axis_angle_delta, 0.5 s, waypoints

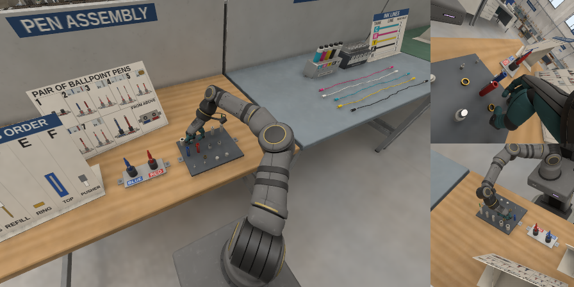R 524 -33 38, 0 0 -100, -10 99 0, 14, tips 14 21 90, 14 58 91, 6 37 63. Base. Camera 11 123 614, 60 -29 -74, -44 -90 0

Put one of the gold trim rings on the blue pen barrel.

position: 0.1 -0.4 -3.3; rotation: -0.90 -0.27 -0.34 0.2; gripper: 1.3; thumb: 0.0 0.0 -0.1; index: 0.0 0.0 0.0; middle: 0.0 0.0 0.0
base: 0.0 0.0 0.0
